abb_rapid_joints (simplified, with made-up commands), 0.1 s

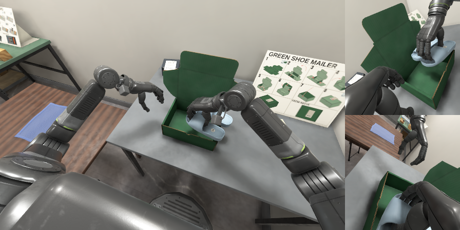R joints 53 17 -56 98 61 -74 -10, 435 55 142, 1 2 -100, 29 96 2, 48, tips 15 11 124, 21 75 126, 4 74 125, -13 76 122, -28 88 110. L joints 17 48 -5 113 75 -74 -5, 431 252 168, -3 -29 -96, -83 54 -14, 57, tips 15 -11 124, 21 -83 125, 4 -83 125, -13 -83 122, -28 -85 109. Torso joints 321. Base. Head 20 51. Camera 74 29 625, 57 22 -79, 35 -94 -1
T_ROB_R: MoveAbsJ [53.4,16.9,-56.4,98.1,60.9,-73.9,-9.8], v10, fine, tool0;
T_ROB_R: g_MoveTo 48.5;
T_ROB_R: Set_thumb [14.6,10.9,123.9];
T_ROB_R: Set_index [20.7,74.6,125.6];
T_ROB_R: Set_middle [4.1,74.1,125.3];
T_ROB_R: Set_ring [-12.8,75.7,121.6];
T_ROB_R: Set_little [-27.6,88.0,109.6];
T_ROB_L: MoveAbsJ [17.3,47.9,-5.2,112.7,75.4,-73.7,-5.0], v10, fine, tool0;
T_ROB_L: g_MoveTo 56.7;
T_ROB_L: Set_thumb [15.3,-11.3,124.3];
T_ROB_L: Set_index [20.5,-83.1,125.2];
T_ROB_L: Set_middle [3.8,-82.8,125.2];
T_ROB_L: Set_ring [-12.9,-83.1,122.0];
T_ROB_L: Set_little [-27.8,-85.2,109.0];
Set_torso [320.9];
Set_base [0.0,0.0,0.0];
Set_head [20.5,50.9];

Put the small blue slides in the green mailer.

T_ROB_R: MoveAbsJ [55.9,11.8,-57.9,90.4,67.0,-73.8,-21.0], v400, fine, tool0;
T_ROB_R: g_MoveTo 33.9;
T_ROB_R: Set_thumb [13.6,31.4,121.5];
T_ROB_R: Set_index [20.2,60.7,122.9];
T_ROB_R: Set_middle [3.9,66.1,123.3];
T_ROB_R: Set_ring [-12.5,72.0,120.8];
T_ROB_R: Set_little [-27.7,89.2,109.5];
T_ROB_L: g_MoveTo 57.1;
T_ROB_L: Set_thumb [14.9,-12.1,123.8];
T_ROB_L: Set_index [20.5,-83.0,125.2];
T_ROB_L: Set_middle [3.8,-82.6,125.1];
T_ROB_L: Set_ring [-12.9,-83.8,121.2];
T_ROB_L: Set_little [-27.8,-86.1,109.5];
Set_head [20.6,50.8];
